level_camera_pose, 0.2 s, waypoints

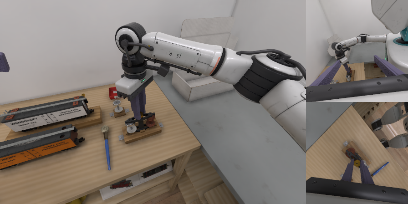R -50 334 309, 0 100 -1, -49 -1 -87, 23. L -174 67 87, 83 32 46, 46 7 -88, 128. Base. Camera 452, 0 67 75, 100 0 0
R487584327500600499451499413023 L456517272583532546546507412128 B500500500

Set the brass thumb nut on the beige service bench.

R487583327500600500453500412000
